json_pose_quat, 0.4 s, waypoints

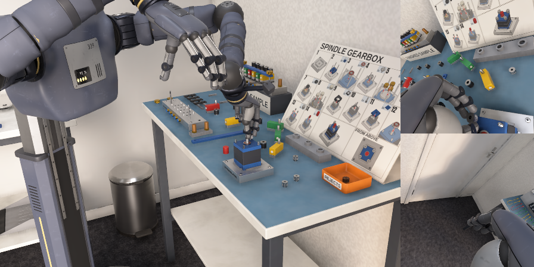R 560 -183 384, 0 0 -100, 100 0 0, 96, tips 15 -12 123, 21 106 124, 4 106 125, -13 107 122, -28 104 102. L 495 226 108, -1 0 -100, 1 -100 0, 11, tips 15 -33 124, 24 -59 126, 6 -59 125, -10 -40 66, -21 -39 60. Base. Camera 939 -806 575, -47 80 -38, 87 49 -5
{"right": {"position": [0.560, -0.183, 0.384], "rotation": [0.001, -0.707, -0.707, 0.000], "gripper": 0.096, "thumb": [0.015, -0.012, 0.123], "index": [0.021, 0.106, 0.124], "middle": [0.004, 0.106, 0.125], "ring": [-0.013, 0.107, 0.122], "little": [-0.028, 0.104, 0.102]}, "left": {"position": [0.495, 0.226, 0.108], "rotation": [0.001, 1.000, 0.005, -0.004], "gripper": 0.011, "thumb": [0.015, -0.033, 0.124], "index": [0.024, -0.059, 0.126], "middle": [0.006, -0.059, 0.125], "ring": [-0.010, -0.040, 0.066], "little": [-0.021, -0.039, 0.060]}, "base": [0.000, 0.000, 0.000]}

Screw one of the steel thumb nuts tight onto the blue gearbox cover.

{"right": {"position": [0.559, -0.183, 0.383]}, "left": {"rotation": [-0.001, 0.958, -0.286, -0.003], "gripper": 0.000, "thumb": [0.016, -0.041, 0.122], "index": [0.023, -0.054, 0.124], "middle": [0.006, -0.055, 0.124], "ring": [-0.010, -0.040, 0.064], "little": [-0.021, -0.039, 0.058]}}
